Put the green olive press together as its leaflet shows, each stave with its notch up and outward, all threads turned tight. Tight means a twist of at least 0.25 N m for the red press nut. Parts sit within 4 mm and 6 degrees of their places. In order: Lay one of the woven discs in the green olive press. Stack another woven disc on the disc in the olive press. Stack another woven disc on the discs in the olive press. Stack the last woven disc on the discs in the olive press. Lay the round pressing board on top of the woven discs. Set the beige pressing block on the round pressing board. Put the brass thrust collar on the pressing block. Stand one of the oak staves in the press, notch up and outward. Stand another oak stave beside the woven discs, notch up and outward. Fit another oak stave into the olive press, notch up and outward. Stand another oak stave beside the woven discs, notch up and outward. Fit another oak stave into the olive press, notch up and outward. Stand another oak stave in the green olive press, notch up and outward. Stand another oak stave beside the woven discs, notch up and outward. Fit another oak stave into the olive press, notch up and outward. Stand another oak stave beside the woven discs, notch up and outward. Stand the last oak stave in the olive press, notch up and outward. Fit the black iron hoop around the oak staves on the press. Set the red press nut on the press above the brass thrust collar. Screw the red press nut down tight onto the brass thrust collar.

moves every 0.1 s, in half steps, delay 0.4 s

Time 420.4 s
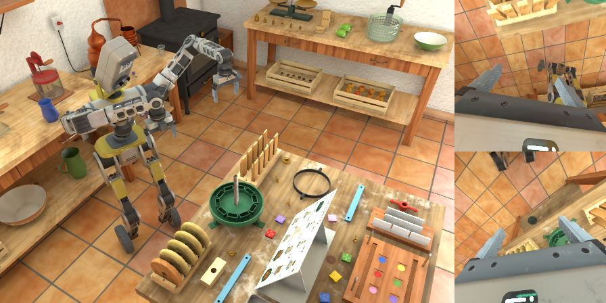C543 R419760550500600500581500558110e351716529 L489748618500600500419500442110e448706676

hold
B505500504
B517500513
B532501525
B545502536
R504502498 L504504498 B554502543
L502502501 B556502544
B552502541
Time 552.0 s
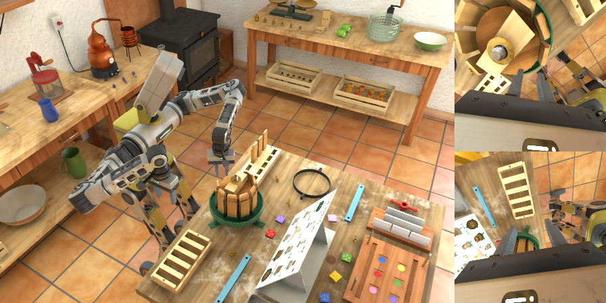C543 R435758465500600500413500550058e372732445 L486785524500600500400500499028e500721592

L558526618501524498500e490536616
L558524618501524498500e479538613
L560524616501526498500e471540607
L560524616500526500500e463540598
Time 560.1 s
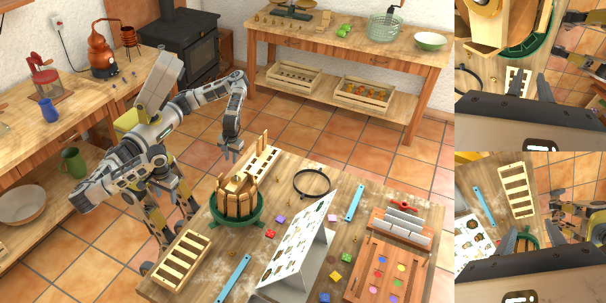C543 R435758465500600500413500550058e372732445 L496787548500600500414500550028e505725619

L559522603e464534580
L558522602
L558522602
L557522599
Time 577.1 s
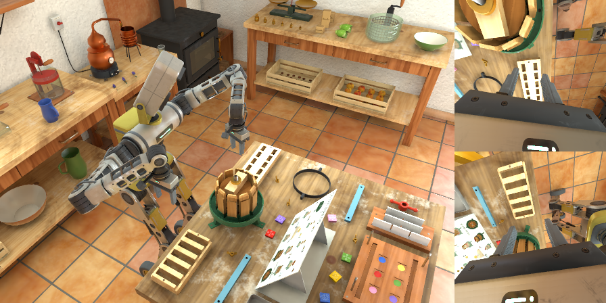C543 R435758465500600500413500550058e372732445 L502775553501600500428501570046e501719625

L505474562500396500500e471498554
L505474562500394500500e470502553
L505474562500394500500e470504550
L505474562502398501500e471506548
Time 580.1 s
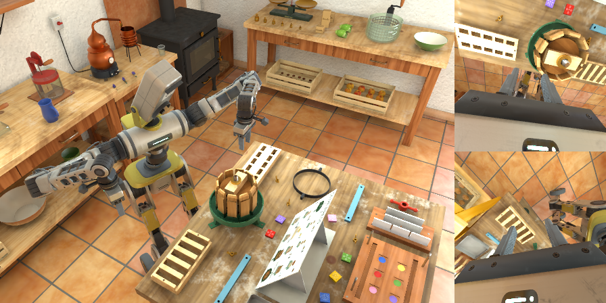C543 R391758454500600500443500582058e325733463 L510758538500600500449500414046e519721607

hold
hold
hold
L522520501
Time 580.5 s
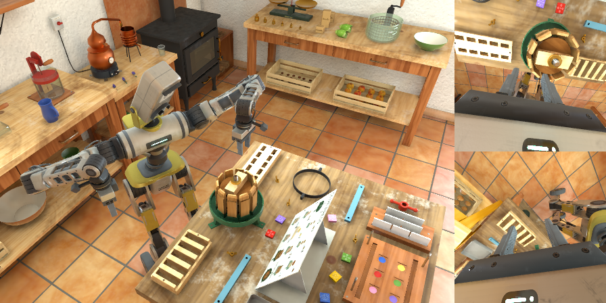C543 R386758454500600500447500585058e321733466 L509758532500600500445500416046e522721601

L545544504
L565566507
L577576508
L582582508
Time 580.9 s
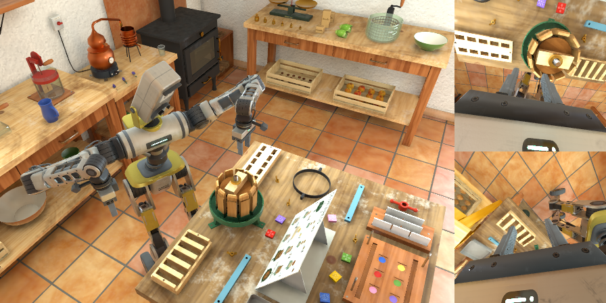C543 R387758454500600500447500585058e322733466 L509758533500600500445500416046e522721601

L585584507
L587586508
L587586508e509542502
L587584508e509538494
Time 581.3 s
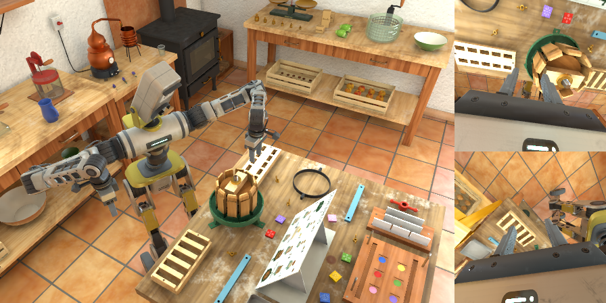C543 R387758454500600500447500585058e322733466 L523773534499600500446500416046e524730604

L585584507e510532487
L585584507e509520482
L585584507
L588584507
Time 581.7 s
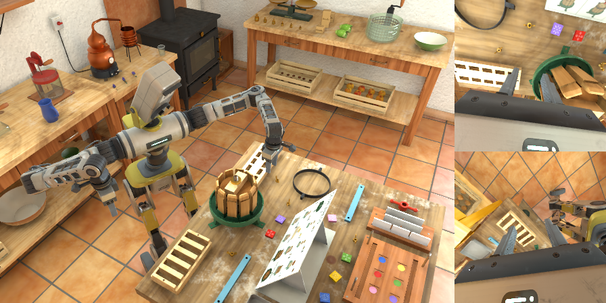C543 R387758454500600500447500585058e322733466 L542791535499600500446500416046e526739606

L586584506e512524454
L582580505
L576574506
L562558502
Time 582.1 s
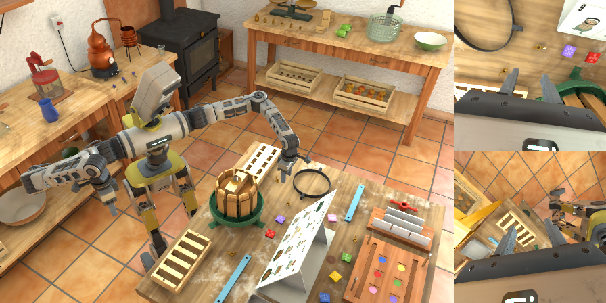C543 R387758454500600500447500585058e321732466 L560809537499600500446500416046e528744602

L544542498
L522522497
hold
hold
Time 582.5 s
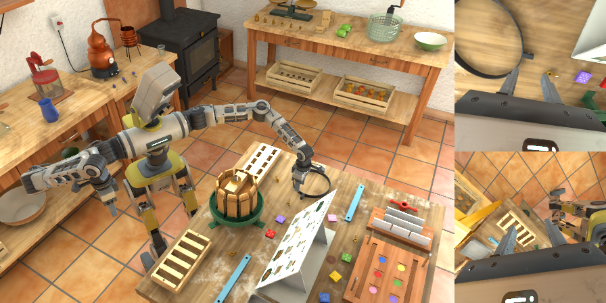C543 R387758454500600500447500585058e322733466 L577826539499600500446500416046e530749591

hold
L501524498
L501550498
L498562499
L498554499
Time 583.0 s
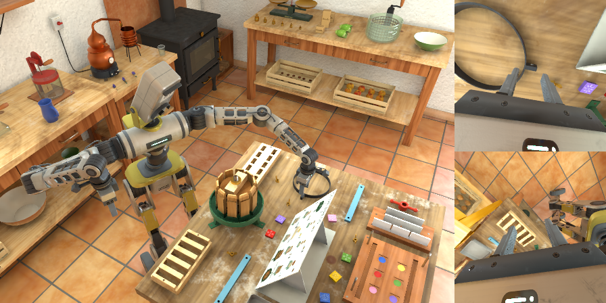C543 R387758454500600500447500585058e322733466 L581830538500600500445500416046e531752585

L498532499
hold
hold
L500500500500500500460
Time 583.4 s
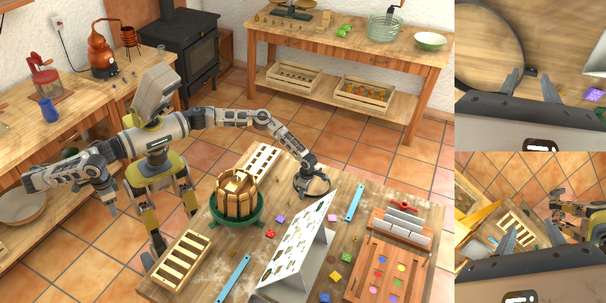C543 R387758454500600500447500585058e322733466 L581838538500600500446500416046e531757582

L500500500500500500460
L500500500500500500462
hold
hold
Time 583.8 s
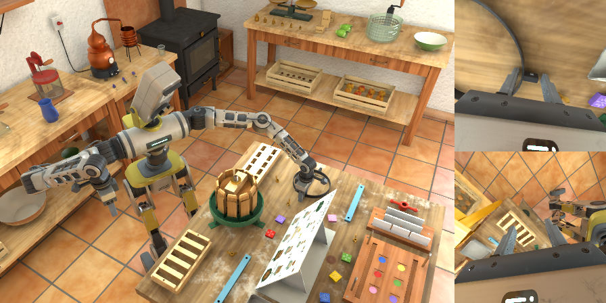C543 R387758454500600500447500585058e322733466 L581842538500600500446500416046e530759581

hold
L500468500
L498436499e503460520
L489414494e501454528
L474408488e500456530
L462410481
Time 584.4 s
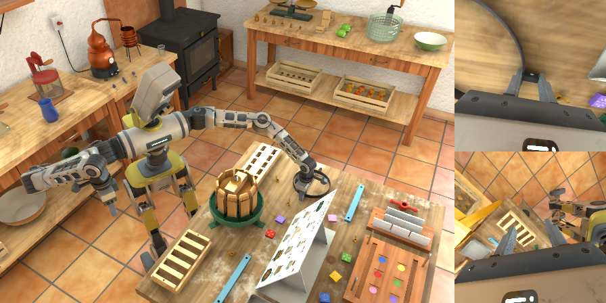C543 R387758454500600500447500585058e322733466 L581842538500600500446500416031e530759581

L453414476503500500500
L449418474
L451418472
L451416472501500498500
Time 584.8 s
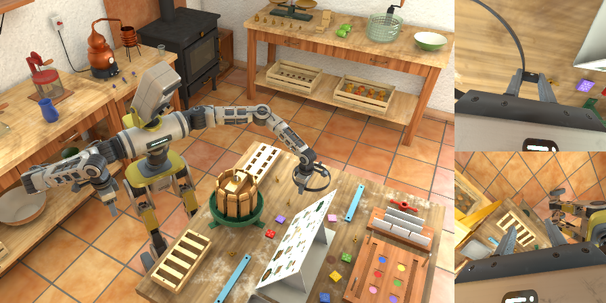C543 R387758454500600500447500585058e322733466 L578827537500600499446499416031e531750587

L448416473
L448418473503498500500e495468496
L448418473e494464491
L449418474
